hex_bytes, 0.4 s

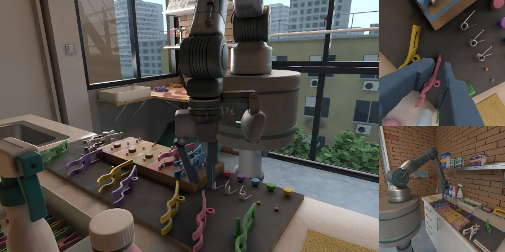R 28 262 486, 0 100 1, 100 0 1, 15. Base. Camera 347, -1 28 96, 100 3 0

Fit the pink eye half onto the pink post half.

7EE80A8498037F5803D5A800800800
